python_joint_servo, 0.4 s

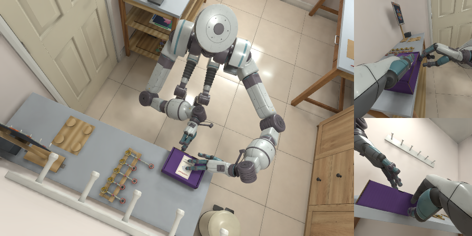R joints 80 15 -58 120 -49 -89 71, 784 38 42, 88 -9 -47, 43 -29 85, 4, tips 22 40 153, 24 76 155, 9 54 93. L joints 115 43 -55 78 112 -87 -29, 825 195 62, -26 -19 -95, -35 93 -8, 34, tips 72 -128 91, 37 -177 120, -4 -188 128. Torso joints 195. Base. Camera 1173 -43 1285, -41 -1 -91, -29 95 12
right.servo_j([1.403, 0.259, -1.008, 2.101, -0.852, -1.553, 1.238])
right.gripper.move(0.004)
right.move_thumb(0.022, 0.040, 0.153)
right.move_index(0.024, 0.076, 0.155)
right.move_middle(0.009, 0.054, 0.093)
left.servo_j([2.015, 0.754, -0.953, 1.366, 1.951, -1.514, -0.503])
left.gripper.move(0.034)
left.move_thumb(0.072, -0.128, 0.091)
left.move_index(0.037, -0.177, 0.120)
left.move_middle(-0.004, -0.188, 0.128)
torso.move(0.195)
base.move(0.000, 0.000, 0.000)

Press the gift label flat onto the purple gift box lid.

right.servo_j([1.404, 0.258, -1.007, 2.096, -0.849, -1.552, 1.238])
right.gripper.move(0.005)
right.move_index(0.024, 0.077, 0.155)
left.servo_j([2.005, 0.809, -0.980, 1.461, 1.965, -1.530, -0.453])
left.gripper.move(0.019)
left.move_thumb(0.073, -0.127, 0.091)
left.move_index(0.037, -0.176, 0.120)
left.move_middle(0.005, -0.175, 0.140)
